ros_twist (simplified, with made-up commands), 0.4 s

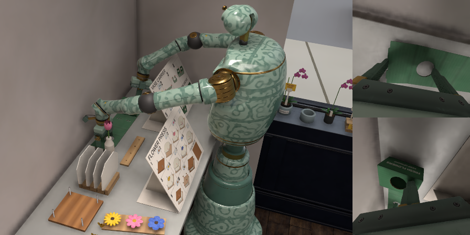R 577 -7 77, 8 33 -94, -80 -55 -25, 0. L 580 317 17, 0 -5 -100, 10 -99 5, 110. Base. Camera -339 1595 1303, 31 -74 -59, -91 -42 4

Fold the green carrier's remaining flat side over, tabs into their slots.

right_twist: {linear: {x: 0.001, y: 0.001, z: 0.000}, angular: {x: 0.00, y: 0.00, z: 0.00}}
right_gripper: {position: 0.000}
left_twist: {linear: {x: 0.004, y: -0.051, z: 0.057}, angular: {x: 0.00, y: 0.00, z: 0.00}}
left_gripper: {position: 0.110}
cmd_vel: {linear: {x: 0.000, y: 0.000}, angular: {z: 0.002}}
